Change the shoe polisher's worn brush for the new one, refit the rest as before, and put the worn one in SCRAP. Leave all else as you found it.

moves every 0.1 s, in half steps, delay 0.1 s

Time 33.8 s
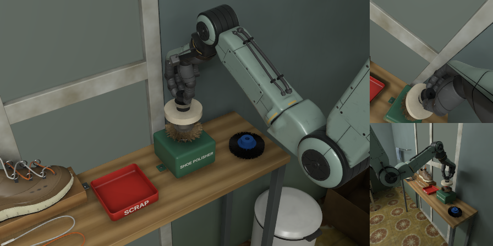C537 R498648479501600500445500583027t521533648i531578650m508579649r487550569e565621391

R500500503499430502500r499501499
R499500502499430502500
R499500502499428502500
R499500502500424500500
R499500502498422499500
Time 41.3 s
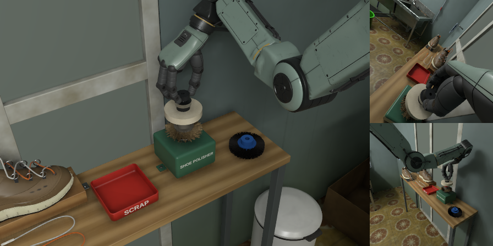C537 R498647479500600500415500447028t520531649i531577650m508578650r487552567e557605423

R501500498500542500500i500501500m500501500
R500500500500572500500t500499500i500501500
R500500500500584500500t500498500i500502500m500502500
R501500498502584501500t501495500i500507500m500507500r500499502
R500500500502582501500t500496500i499507500m500507500r500499506
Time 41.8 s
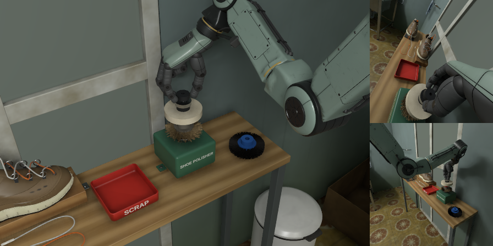C537 R498647479501600499400500492033t519529649i532580650m508581650r487551567e562613412

R498500499502578501500t500498500i499504500m500504500r500500508
R500500500502574501500r500499507
R500500500501572498500t500501500r500499506
R500500500501570498500
R497500500503570500500
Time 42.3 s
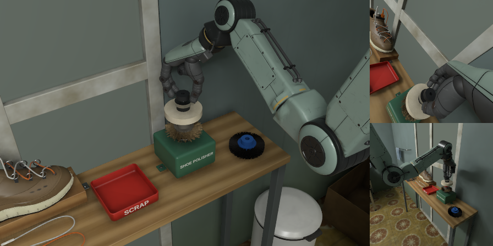C537 R498647479500600499421500561042t520525649i531586650m508587650r487549577e566620395

R498500499501570498500r500500501
R500498500501568498500
R500500500500568500500
R499500502500568500500
R499500502501570498500
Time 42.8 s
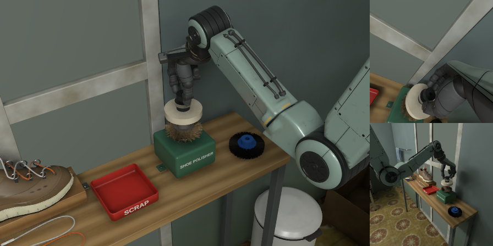C537 R498647479499600500475500597041t520526649i531586650m508587650r487548579e563621390

R500500500500574497500
R498502499500576497500
R497500500498580499500
R499500502498584499500
R500498500498582499500
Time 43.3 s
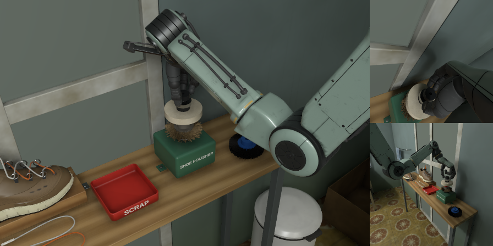C537 R498648479499600500537500593041t520526649i531586650m508587650r487548579e550616395

R500498500500552497500
hold
hold
hold
Rt500502500i500498500m500498500
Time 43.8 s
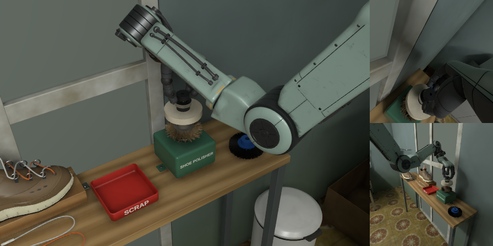C537 R498647479500600501575499566041t520526649i531586650m508587650r487548579e542611401

Rt500505500i500495500m500494500
R498500499499498502500i500495500
Rt500505500i500495500m500494500
R501500498500496500500t500504500i500495500m500494500
Rt500502499i500498499m500498499
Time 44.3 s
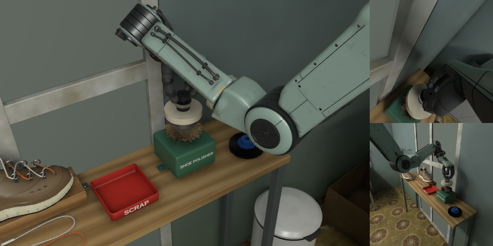C537 R498647479500600500574500567032t520531649i531581650m508581650r487548579e542611401

R500500500500494500500t500510498i499496499m500496498r500500498
R500502500500488500500t501517496i499493498m500493497r500500496
R500500500500460500500t501519495i499491498m499492497
R500500500500432500500t501519495i499490498m499490497r500500496
R501500498500420500500r500500497
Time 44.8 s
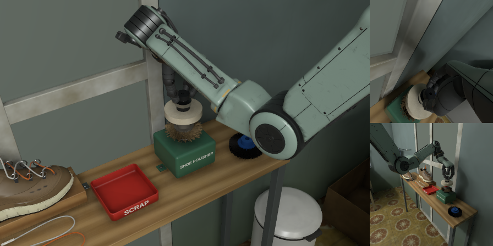C537 R498647479500600500563500578028t520532649i531580650m508580650r487549576e545613399

R500500500500420500500i499489497r500500497
R500500500502424501500t500518495r500501497
R500500500502426501500
R500500500500428500500t499519495r500501497
R500500500499430502500
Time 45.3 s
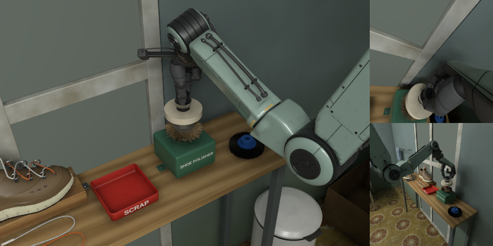C537 R498647479501600500494500600027t521533649i531579650m507579650r487549571e560620391

R500500500500432503500r500501497
R500500500502432501500
R500500500500432500500
R500500500500432500500
R500500500500430500500
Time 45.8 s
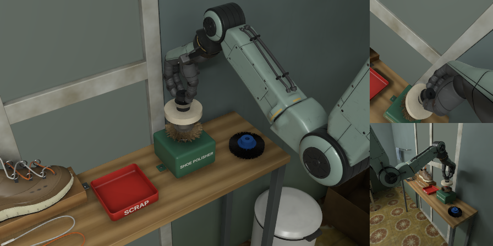C537 R498647479500600500434500575027t520533649i531579650m507579650r487551568e566621392

R500500500499430502500
R498500499499428502500
R498500499500424500500
R498500499498422499500
R498500499498418499500
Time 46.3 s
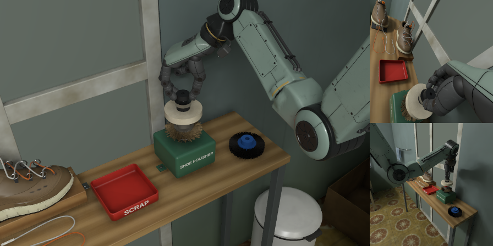C537 R498647479500600501401500517027t520532649i531578650m507579650r487551568e564616405

R498500499500416500500
R498500499500416500500
R498500499498442499500
R498500499498476499500
hold
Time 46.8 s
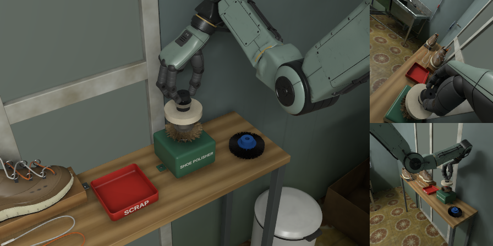C537 R498647479500600501413500450027t520532649i531578650m507578650r487551568e557605422

R498500499500502500500
Rt500516496i498493498m501493497r500501500
Rt500507498i499497499m500497499
R498500499500504500500t500499500i501500500m499500500r500499500
R498500499500508500500i500501500m500501500r500499500
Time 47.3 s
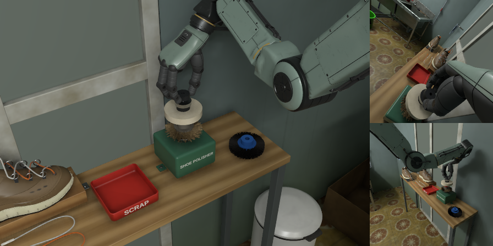C537 R498647479500600500416500446028t520532649i531578650m508579650r487551567e556605423

R498500499500512500500i500501500m500501500
R500502500501538498500t500501500i500502500m500501500
R500502500501568498500t500499500i500503500m500503500
R501500498500584500500t500495500i500506500m500507500r500499502
R501498498502586501500m501506500r500499506
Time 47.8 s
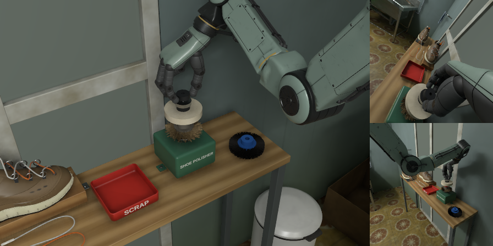C537 R498647479501600500404501473033t519529649i531581650m507581650r487550568e560610416

R500500497502584501500t500498500r500498509
R498500499502580501500
R500500500502574501500r500500505
R500500500500572500500r500500503
R500500500500572500500
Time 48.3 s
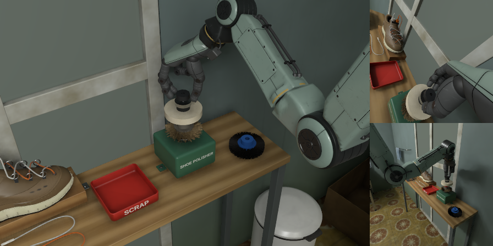C537 R498647479500600500412500547042t519526649i531586650m508586650r487548577e565619398

R502500501503570500500
R500500500503568500500r500500501
R499500502501568498500
R500500500501568498500
R500500500501570498500
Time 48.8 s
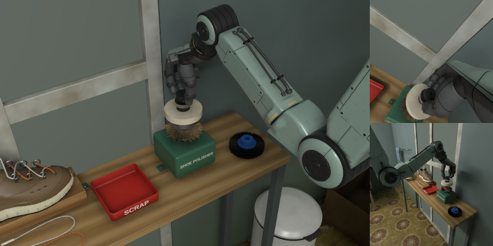C537 R498647479500600500459500591042t519526649i531586650m508586650r487548580e564621390

R500498500501570498500
R499498502500572500500
R499500502498576499500
R499500502500580497500
R500500500500584497500
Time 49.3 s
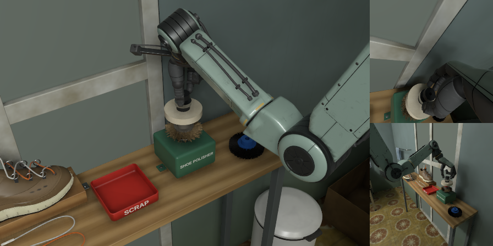C537 R498647479499600500527500596042t519526649i531586650m508586650r487548580e554618393

R498500499498584499500
R500498500498558499500
R500498500500524497500
hold
hold
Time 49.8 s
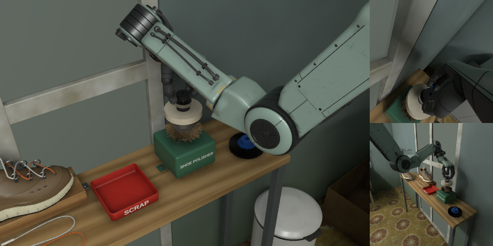C537 R498647479500600501575500566042t519526649i531586650m508587650r487548580e542611401

Rt500502499i499499500m500498499
R499500502499498502500t500506499i499496500m500495499
Rt500505500i500496500m500495500
R502500501500498500500i500496500m500496500
R503498500500496500500t500503500i500496500m500496500
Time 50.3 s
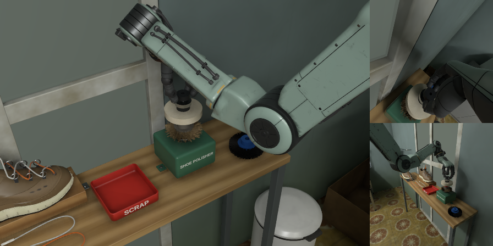C537 R498647479500600500575500566035t520529648i530583650m508583649r487548580e542610401

R501498498500494500500t500499500i500496500m500495500
R500500500500494500500i500495500
R500500500500488500500t500504499i500499499m500499499
R498502499500460500500t501512498i499496499m500497499r500501497
R498500499500430500500t501519495i499494498m500494497r500500496
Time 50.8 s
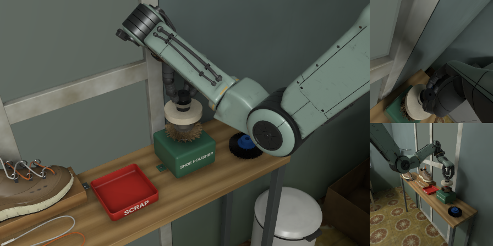C537 R498647479500600500570500571030t520530649i531579650m508578650r487548580e543612400

R500500500500418500500t501519495i499492498m500492497
R500500500502418501500t501518495i499490497r500500497
R500500500502422501500m500491497r500500497
R500500500500426500500r500500497
R500500500500430500500r500501497
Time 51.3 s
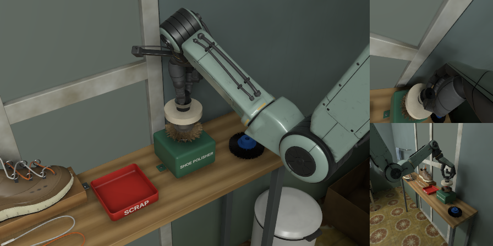C537 R498647479500600500506500600027t520533648i531579650m508579649r487549574e558619391

R500500500502432501500i498491498r500501497
R500500500500432503500
R500500500499432502500r500501497
R500500500500432500500
R498500499500430500500
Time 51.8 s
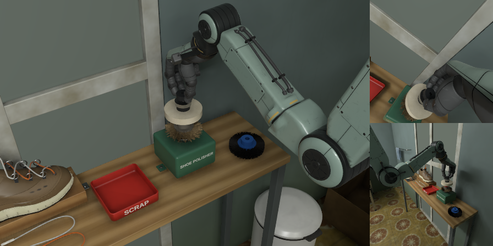C537 R498647479500600500444500583027t520533648i531579650m508578649r487550570e565621391

R498500499500430500500r500502498
R500500500499430502500
R498500499497428500500
R498500499498424499500
R498500499500420500500
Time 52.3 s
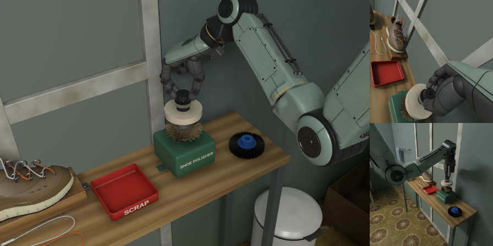C537 R498647479500600500405500530027t520533648i530579650m508578649r487552567e565617402

R498500499500418500500
R498500499500416500500
R498500499498416499500
R498500499498446499500
R498500499500480500500
